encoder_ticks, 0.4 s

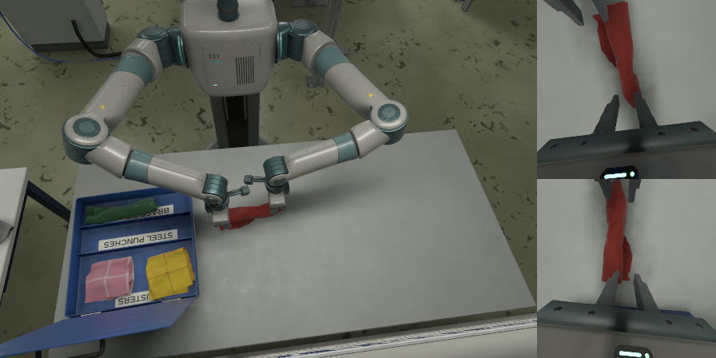R joints 103 23 -116 103 99 -64 -15, 580 -65 958, 0 7 -100, 100 1 0, 34. L joints 98 29 -108 112 90 -74 -7, 543 101 954, 1 0 -100, -100 0 -1, 34. Torso joints 750. Base. Camera 980 -5 2045, -45 8 -89, 11 99 4
3222,2307,729,3223,3170,1324,1883,34,3158,2374,818,3325,3069,1206,1967,34,750,0,0,2048

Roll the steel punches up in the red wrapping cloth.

3221,2256,721,3190,3172,1301,1901,31,3154,2379,818,3313,3080,1206,1947,31,750,0,0,2048
